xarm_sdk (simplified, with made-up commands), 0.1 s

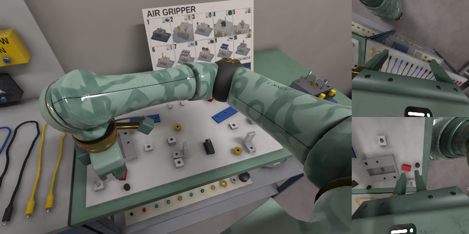R 376 -3 940, 0 0 -100, -100 2 0, 23. L 269 411 1123, 0 1 -100, 0 100 1, 110. Base. Head -29 49. Camera 157 -38 1317, 58 -32 -75, -48 -88 0
right.set_servo_cartesian([375.8, -2.7, 939.7, -179.9, 0.1, -91.0])
right.set_gripper_position(175)
left.set_servo_cartesian([268.5, 410.5, 1122.8, 179.6, 0.1, -180.0])
left.set_gripper_position(850)
base.move(0.0, 0.0, 0.0)
head.move(-28.6, 48.7)

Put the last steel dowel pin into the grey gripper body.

right.set_servo_cartesian([375.7, -2.0, 939.7, -179.9, 0.0, -91.0])
left.set_servo_cartesian([268.5, 411.4, 1122.5, 179.8, 0.1, -180.0])
base.move(8.7, 30.7, 2.9)
